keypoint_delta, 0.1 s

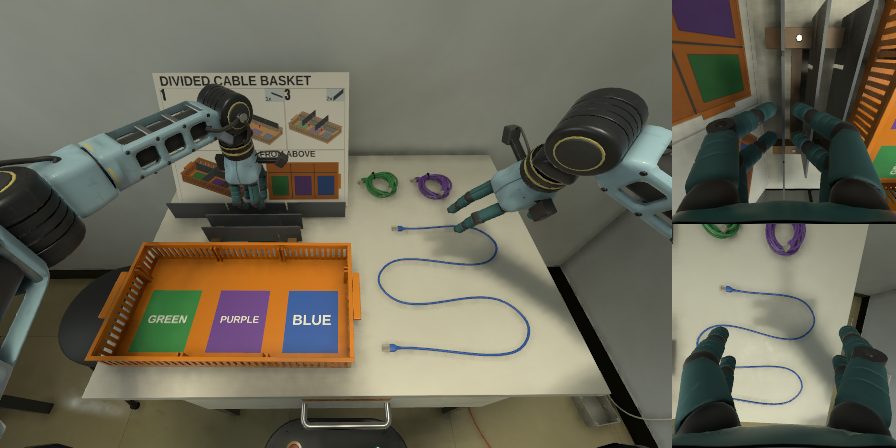R 277 392 337, 4 94 33, 98 -9 16, 112, tips 19 -66 131, 19 66 131, -19 66 131, -19 -66 131. L -185 489 454, 0 100 0, 0 0 -100, 15, tips 19 16 131, 19 -16 131, -19 -16 131, -19 16 131. Base. Head 0 52. Camera 1319, 0 79 62, 100 0 0

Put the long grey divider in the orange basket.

R500500500500500500500500500t500500500i500500500m500500500r500500500 L501517501500501496499501505t500500500i500500500m500500500r500500500 B500500500 E500500
